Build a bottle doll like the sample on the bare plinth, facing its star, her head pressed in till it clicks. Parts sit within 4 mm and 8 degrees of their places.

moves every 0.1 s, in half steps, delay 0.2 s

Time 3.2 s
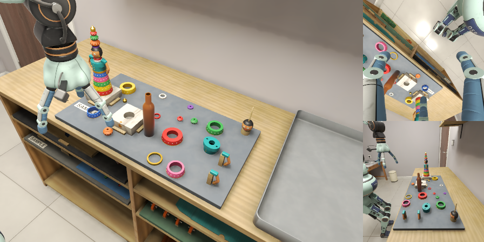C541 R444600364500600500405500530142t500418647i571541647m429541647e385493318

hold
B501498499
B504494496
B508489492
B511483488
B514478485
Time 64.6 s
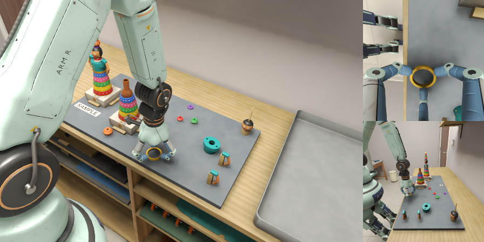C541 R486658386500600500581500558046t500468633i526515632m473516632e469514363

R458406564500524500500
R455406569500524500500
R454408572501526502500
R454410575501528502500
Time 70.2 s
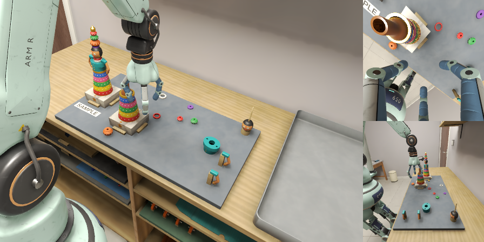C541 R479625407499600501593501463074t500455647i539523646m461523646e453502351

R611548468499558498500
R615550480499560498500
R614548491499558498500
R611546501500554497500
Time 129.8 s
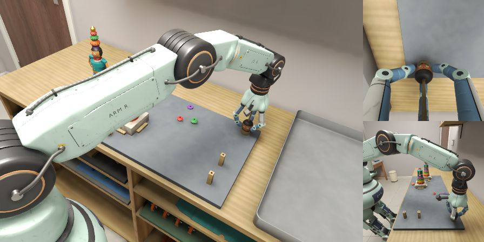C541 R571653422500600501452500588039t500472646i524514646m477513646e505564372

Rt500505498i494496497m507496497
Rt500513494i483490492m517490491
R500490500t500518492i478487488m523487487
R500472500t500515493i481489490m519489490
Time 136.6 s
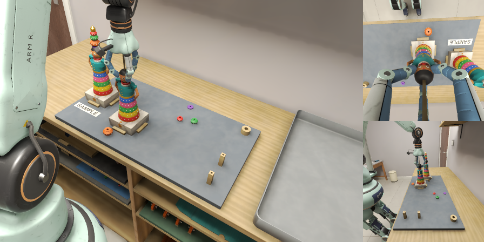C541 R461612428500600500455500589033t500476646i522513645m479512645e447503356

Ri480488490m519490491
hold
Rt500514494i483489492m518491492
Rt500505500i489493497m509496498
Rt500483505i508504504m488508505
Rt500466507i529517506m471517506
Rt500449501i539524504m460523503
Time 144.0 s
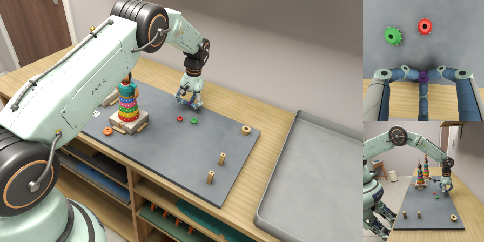C541 R518659455500600500443500582019t500482632i515509631m485508632e480555390

R439408499498492501500
R432408494498492501500
R430410490500492500500
R429406486500492500500
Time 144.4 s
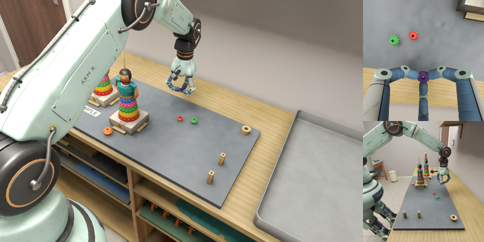C541 R508642455500600500439500579019t500482632i515509632m485509632e473542387

R428408482498490501500
R427410477498490501500
R429412473498490501500
R429410469498490501500
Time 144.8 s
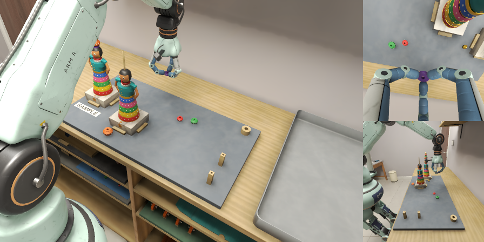C541 R492622452501600500434500575019t500482632i515509631m485508632e463525380

R432414464498490501500t500507495i492494494m509495493
R433416458498490501500
R434420452498490501500
R438428452498490501500
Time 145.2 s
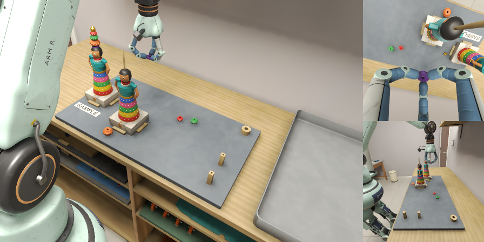C541 R477603445501600500429500570019t500482632i515509631m485508632e454512368

R449446456498492501500
R459460459498492501500
R470480467
R483498481
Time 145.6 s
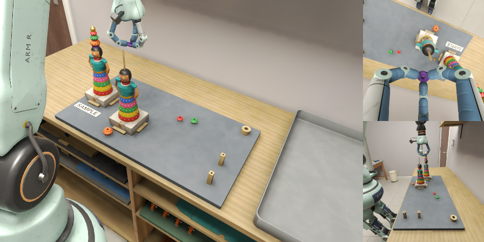C541 R465589435501600500424501565019t500482632i515509631m485508632e447502355

R491508492498498501500i493494495m509494494
hold
hold
hold
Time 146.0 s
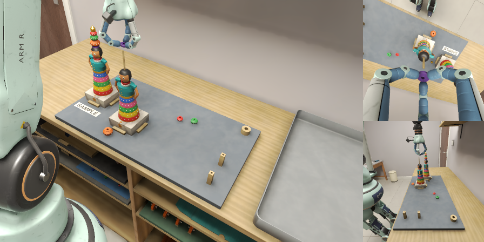C541 R461589431500600500423501563019t500482632i515508631m485508632e445500350

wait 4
R499502496503500498500
R497504492505500494500
R496504488504500492500
R496506488502500493500
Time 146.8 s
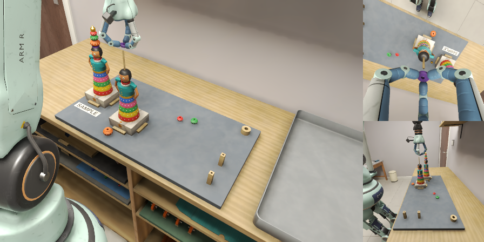C541 R461589430501600500423501563019t500482632i515508631m485508632e445500349

R500508493502500493500i494493495
R499508496
R499508498500500497500
R498508501
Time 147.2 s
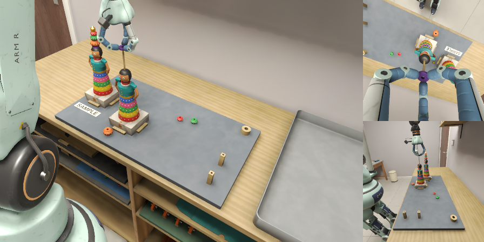C541 R461590428506600503423503563018t500482632i515508631m485508632e444498346

R501506504
R502506503i494495497m508494493
R501506502
R500508500
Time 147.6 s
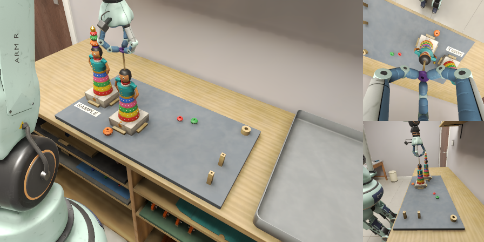C541 R461592428508600503423504563018t500482632i515507630m485508632e444498347

R499514498
R499524498
R500538500
R500548500
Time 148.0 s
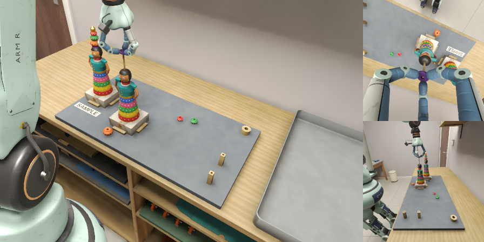C541 R461594428508600503423504563018t500481632i515507631m485508632e444499348

R500546500
R500538500
R500528500i495495497m508493493
R500518500
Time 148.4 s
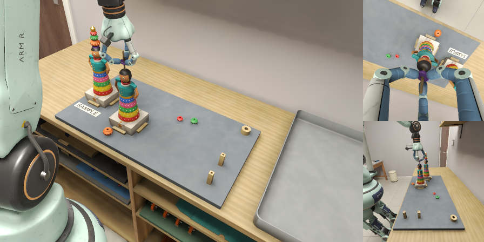C541 R461603428508600503423504563018t500481632i515507631m485508632e445500351

R500508500
hold
hold
Rt500506495i497496498m506495495
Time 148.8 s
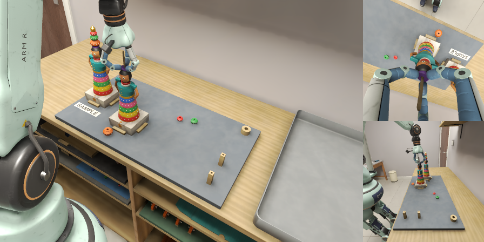C541 R461607428508600503423504563018t500481632i515507631m485507632e445501353

Rt500502499i499499500m502498499
Rt500499500i501501500m499501500
R500494500t500497500i503502500m497502500
R500472500t500494500i504503500m495503500
R500446500t500490501i509506501m491506501
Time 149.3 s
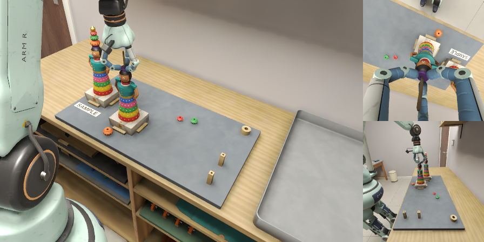C541 R461607428508600503423504563019t500481632i515507631m485507632e445501353

R499426498
R496420495500498500500t500496500i506504501
R486438488500490500500i503502501m497502500
R475466477499482498500
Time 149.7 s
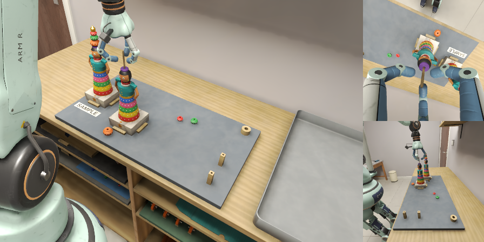C541 R461597428508600503423504563036t500472633i522512632m478512632e444499348

R459510463496472498500
R452550456496468498500
R456582458496470498500
R463600465498474497500
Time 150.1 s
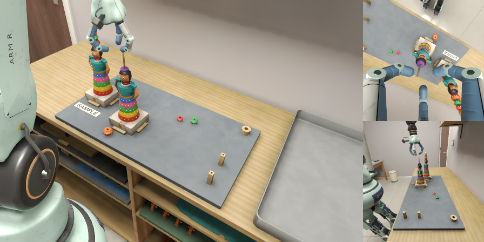C541 R455590423508600503415505553041t500471632i525514632m475514633e442496341

R471612475498480497500
R477616480499484498500
R482618483498488501500
R488618487500490500500
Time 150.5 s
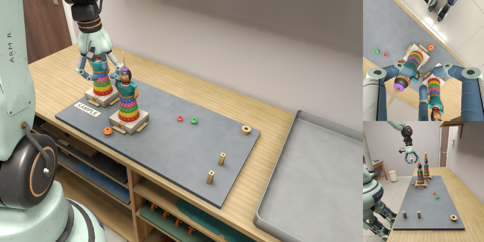C541 R447610416510599503407509535042t500471632i525514632m475514633e441497344

R491612492500494500500
R492608493500496500500
R496592498
R499572498
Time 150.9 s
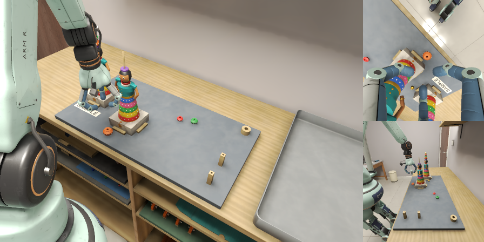C541 R444636413510599502404509528042t500471632i525514632m475514633e440504360

R500550497
R499534498
R500516500
hold
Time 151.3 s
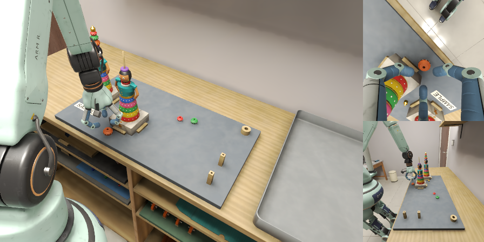C541 R443652412510599503404509527042t500471632i525514632m475514633e440512372

hold
hold
hold
R502518499
R500534497
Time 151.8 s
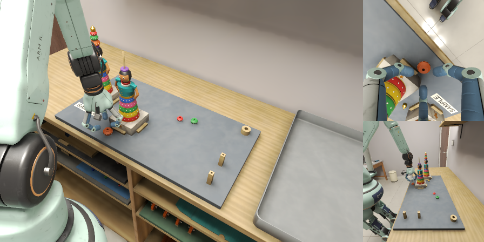C541 R443654412510599503404509527042t500471632i525514632m475514633e440514374

R500540497
R500536500
R500528500
R500520500
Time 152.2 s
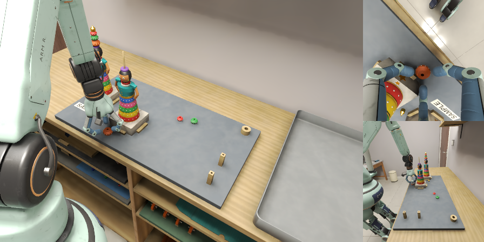C541 R443660412510599503404509527042t500471632i525514632m475514633e441517378

R500510500
hold
hold
Rt500506500i496498501m505498500
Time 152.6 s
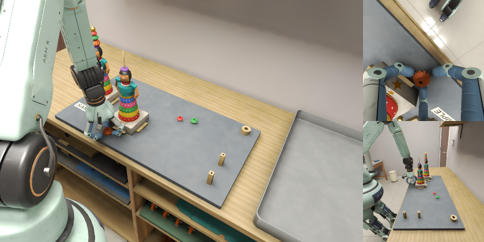C541 R443664412510599503404509527041t500471632i525514632m475514633e441520381

hold
Rt500506500
R501502502i496498500m504497500
Rt500497500i496498500m500499500
Rm499500500
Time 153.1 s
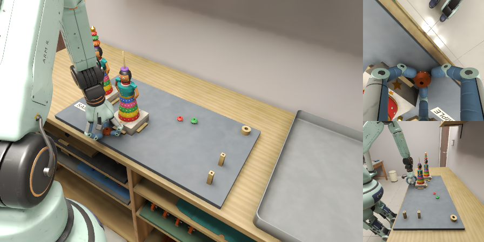C541 R443664412510599503404509527033t500477632i522512632m479513633e441520381

Rt500500499i499500500m502499499
Rt500505498i495498497m507496496
Rt500509497i491495495m512494494
Rt500508496i490494494m512493493
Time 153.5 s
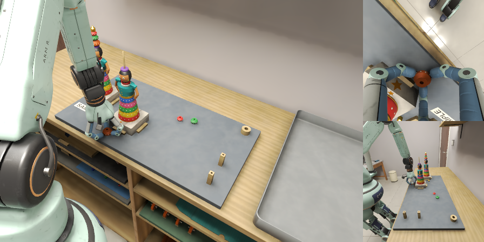C541 R443664412510599503404509527032t500475632i520511632m479512633e441520381

R500494500i491495495
R500486500t500504498i494498498m507496497
R500478500500498500500
R500470500
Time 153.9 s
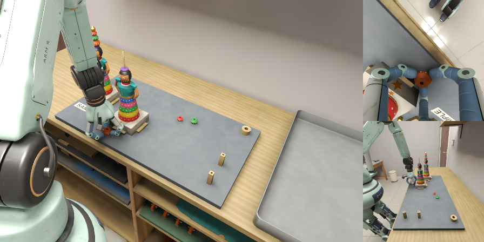C541 R443664412510599503404509527027t500478632i519510631m482511632e441520381

R500452500m507495496
R501428502
R501406502
R502392503i494497497m508495495
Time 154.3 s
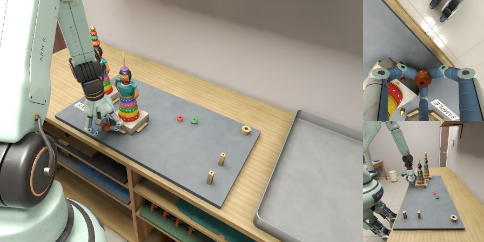C541 R443657412510599503404509526028t500477632i519511631m481511632e441515375

R505386506t500506497i493496496m509494494
R507382510i492495495m510494493
R510384510t500507496i491495495m511494493
R512384513
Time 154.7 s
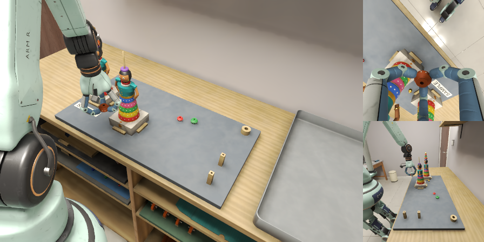C541 R444635413510599503404509526028t500477632i519511631m481511632e441503358

R517386519m510494494
R522388526
R528398534
R535410543
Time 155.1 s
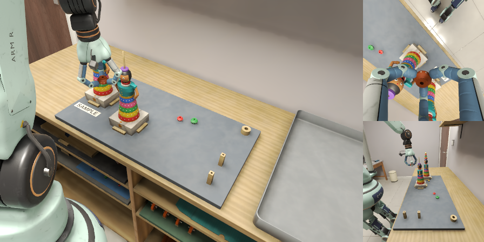C541 R447610416510599503404509526027t500478632i519510631m482511632e441497343

R542432549
R543460550
R535484543
R525500529t500504498i495498498m507495496
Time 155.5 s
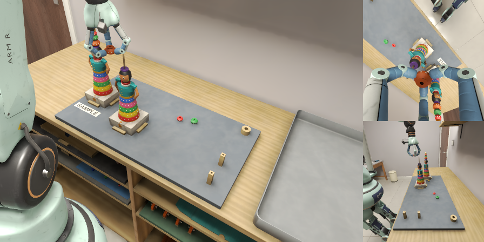C541 R454590424510599503404508526027t500478632i519510631m481511632e442496342

R515504516
R508504507
hold
hold
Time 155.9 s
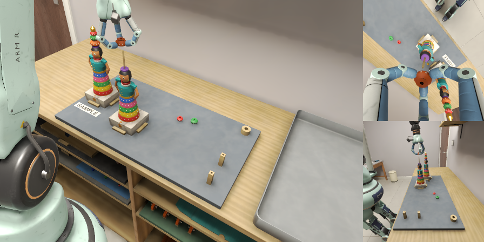C541 R460588431510599503404509526028t500477632i519510631m481511632e443499348

hold
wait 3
R503504490
R504508482
R504510482
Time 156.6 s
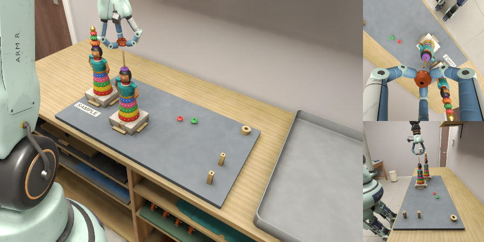C541 R460588431510599503404509526028t500477632i519510631m481511632e443499348

R503512488
R502510496
R501508502
R500506503i494499497
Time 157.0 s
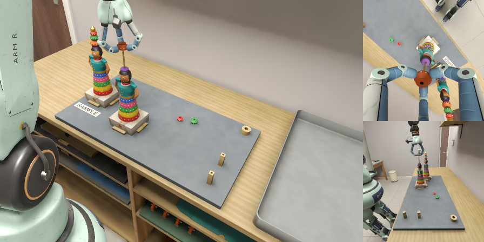C541 R461591427510599503404509526028t500477632i519510631m481511632e443498346

R500506503
R500506503
R498510501
R499522498
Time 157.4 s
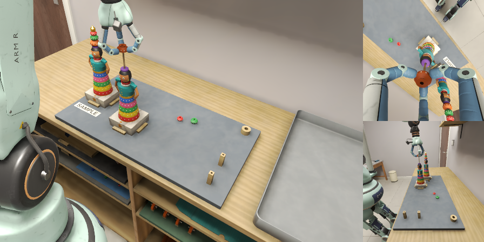C541 R461592428510599503404509526028t500477632i519511631m481511632e443498346

R499534498
R502548499
R501552502
R500544500
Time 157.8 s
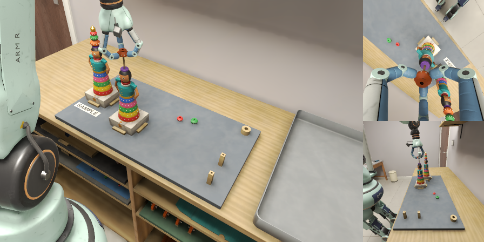C541 R460597428510599503404509526028t500477632i518511631m481511632e444499348

R500526500
R499512498
hold
R500500500
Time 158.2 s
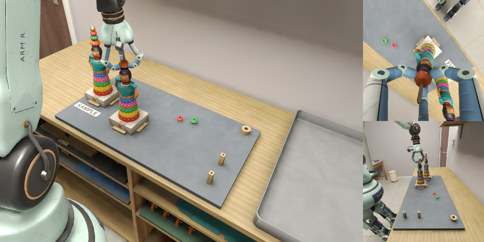C541 R461606428510599503404509526028t500477632i518511631m481511632e444500352

hold
hold
Ri495498498m507496496
Rt500502499i498499499m503498498
Rt500499500i500500501m500500501
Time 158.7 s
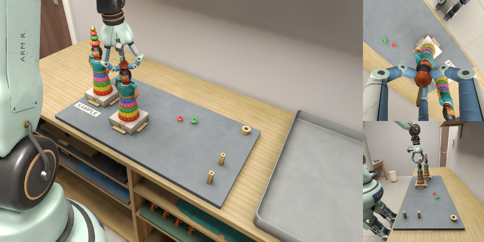C541 R461606428510599503404509526028t500477632i518511631m481511632e444501352

R500498500t500497500i502501500m498501500
R500494500t500495500i504502500m497502500
R500472500t500494501i505503500m495503500
R500448500t500496501
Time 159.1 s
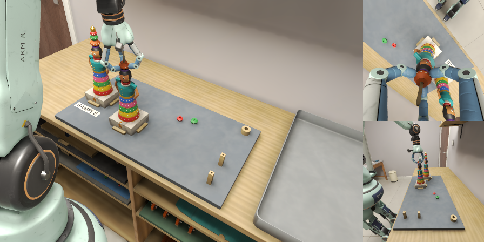C541 R461606428510599503404509526032t500475632i520511632m479512633e444500352

R502436499m497502500
R504434499
R518454494i501501501
R534484489498500501500t500501500
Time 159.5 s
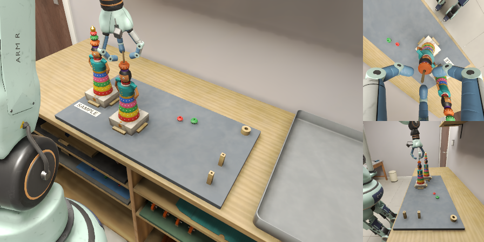C541 R461595428510599503404509526041t500470633i524514632m475514633e444499348

R558522484
R577552482498500504500
R586574485498500504500
R586582490500500503500
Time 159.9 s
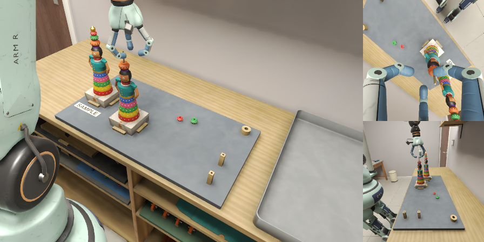C541 R470594425509600502404508526042t500471633i525514633m475515633e445498345

R586590495500500503500
R583592500500500503500
R580592507500500503500
R580594512
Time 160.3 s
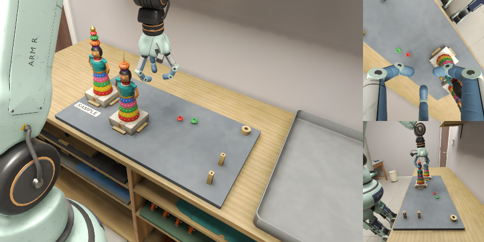C541 R488612423505600501404504526042t500471633i525514633m475515633e453503354

R578594516498500501500
R574594522500500503500
R571592527
R566586528501500502500
